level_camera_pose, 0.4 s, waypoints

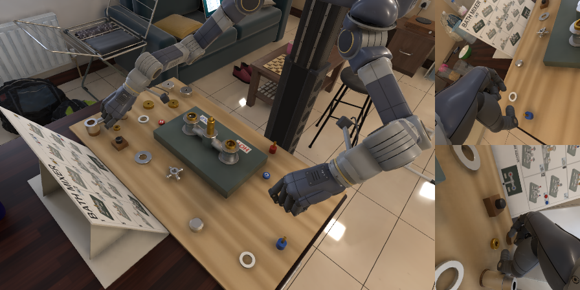R -311 671 710, -47 87 17, -38 -3 -92, 16, tips 17 25 107, 17 68 108, 6 43 74, -10 40 66, -22 39 60. L 206 530 329, -1 100 0, 100 1 6, 18, tips 17 -24 107, 17 -70 108, 6 -43 74, -10 -40 66, -21 -39 60. Base. Camera 713, 5 73 68, 100 -7 0
R422668427453587517462497408016t500500500i500500500m500500500r500500500l500500500 L551633332499600500600501506018t500500500i500500500m500500500r500500500l500500500 B500500500

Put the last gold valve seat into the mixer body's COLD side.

Ri499500500r500500499 L555632326499600500600501503019r500500499
